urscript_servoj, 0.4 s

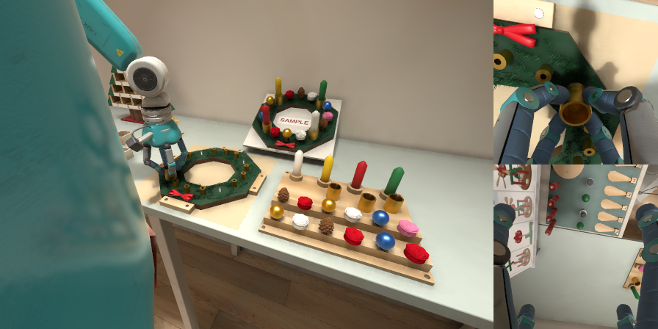R joints 101 56 -73 74 -74 104 133, 520 -255 407, 0 0 -100, 0 100 0, 126, tips 0 -73 123, 72 0 123, 0 72 123, -72 0 123. L joints 6 107 -58 117 -98 37 -158, 208 552 37, -1 1 -100, -100 2 1, 22, tips 0 17 123, 17 0 123, 0 -18 123, -18 0 123. Torso joints 554. Base. Head 57 31. Camera 126 75 314, 47 72 -51, 83 -55 0
servoj([1.7614, 0.9700, -1.2655, 1.2993, -1.2928, 1.8191, 2.3149]) # right
rq_move(0) # right
set_thumb([0.000, -0.073, 0.123]) # right
set_index([0.072, 0.000, 0.123]) # right
set_middle([0.000, 0.072, 0.123]) # right
set_ring([-0.072, 0.000, 0.123]) # right
servoj([0.1065, 1.8717, -1.0064, 2.0435, -1.7134, 0.6470, -2.7560]) # left
rq_move(211) # left
set_thumb([0.000, 0.017, 0.123]) # left
set_index([0.017, 0.000, 0.123]) # left
set_middle([0.000, -0.018, 0.123]) # left
set_ring([-0.018, 0.000, 0.123]) # left
set_torso([0.554])
set_base([0.000, 0.000, 0.0000])
set_head([0.9881, 0.5395])

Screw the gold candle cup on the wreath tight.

servoj([0.1035, 1.8761, -1.0029, 2.0421, -1.6985, 0.6473, -2.6124]) # left
rq_move(204) # left
set_thumb([0.000, 0.020, 0.123]) # left
set_index([0.019, 0.000, 0.123]) # left
set_middle([0.000, -0.020, 0.123]) # left
set_ring([-0.020, 0.000, 0.123]) # left
set_base([0.000, 0.000, 0.0004])
set_head([0.9871, 0.5396])
